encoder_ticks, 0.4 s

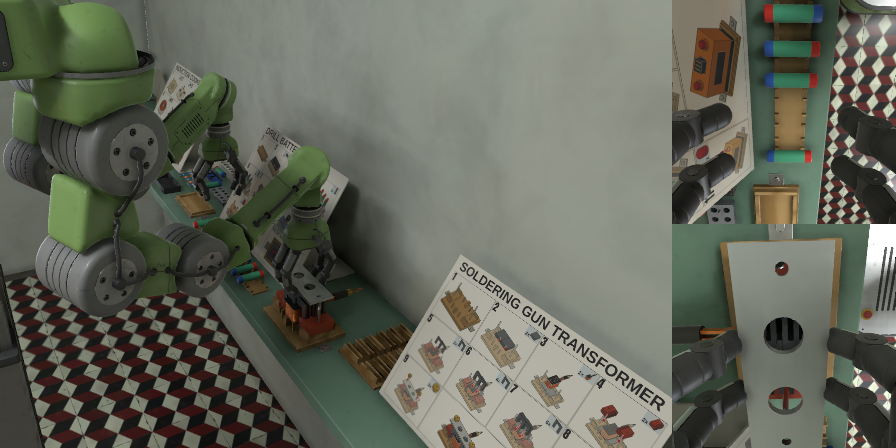R joints -23 -15 72 51 127 138 -29, 467 -31 111, 0 0 -100, -100 1 0, 47, tips 19 -31 146, 18 32 146, -18 32 146, -18 -31 146. L joints 25 -15 69 65 106 164 80, 442 369 154, 0 0 -100, -100 1 0, 66, tips 18 41 146, 18 -41 146, -18 -41 146, -18 41 147. Torso joints 741. Base. Camera -44 -915 787, 49 74 -47, 85 -52 6
1781,1879,2865,2628,3497,3616,1722,47,19,-31,146,18,32,146,-18,32,146,-18,-31,146,2336,1873,2830,2787,3253,3910,2959,66,18,41,146,18,-41,146,-18,-41,146,-18,41,147,741,0,0,2048

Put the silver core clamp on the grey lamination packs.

1784,1878,2864,2630,3499,3614,1720,32,19,3,132,18,-15,123,-18,-15,123,-18,15,124,2336,1873,2830,2787,3253,3910,2959,66,18,41,146,18,-41,146,-18,-41,146,-18,41,147,741,0,0,2048
